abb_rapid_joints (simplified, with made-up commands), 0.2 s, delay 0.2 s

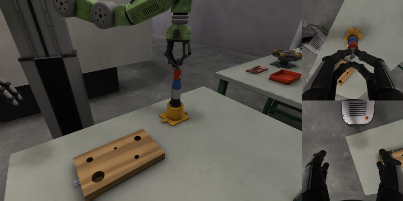R joints -21 -46 88 62 47 -130 -22, 380 -81 239, 0 0 -100, 0 100 0, 126, tips 18 -74 147, 18 74 147, -18 74 147, -18 -74 147. L joints 54 -4 68 48 57 -144 -130, 343 566 288, 0 1 -100, 67 74 1, 4, tips 18 10 146, 18 -10 147, -18 -7 146, -18 4 146. Torso joints 827. Base. Camera 932 268 497, -82 26 -51, 30 95 -1
T_ROB_R: MoveAbsJ [-21.4,-46.3,87.6,62.2,47.1,-130.2,-21.6], v10, fine, tool0;
T_ROB_R: g_MoveTo 126.1;
T_ROB_R: Set_thumb [18.4,-73.8,146.7];
T_ROB_R: Set_index [18.4,73.7,146.7];
T_ROB_R: Set_middle [-18.4,73.7,146.7];
T_ROB_R: Set_ring [-18.4,-73.7,146.7];
T_ROB_L: MoveAbsJ [54.4,-4.4,67.8,47.9,56.8,-144.1,-129.6], v10, fine, tool0;
T_ROB_L: g_MoveTo 3.6;
T_ROB_L: Set_thumb [18.5,10.0,146.4];
T_ROB_L: Set_index [18.4,-9.6,147.2];
T_ROB_L: Set_middle [-18.4,-6.7,145.8];
T_ROB_L: Set_ring [-18.4,4.0,145.9];
Set_torso [827.1];
Set_base [0.0,0.0,0.0];

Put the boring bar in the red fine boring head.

T_ROB_R: MoveAbsJ [-21.3,-46.3,87.7,62.2,47.1,-130.3,-21.5], v10, fine, tool0;
T_ROB_L: MoveAbsJ [54.6,-4.4,68.5,47.1,57.6,-144.7,-129.1], v20, fine, tool0;
T_ROB_L: g_MoveTo 8.6;
T_ROB_L: Set_thumb [18.5,13.6,146.6];
T_ROB_L: Set_index [18.4,-12.8,147.5];
T_ROB_L: Set_middle [-18.4,-9.2,146.1];
T_ROB_L: Set_ring [-18.4,7.3,146.7];
Set_base [0.2,-0.1,0.0];
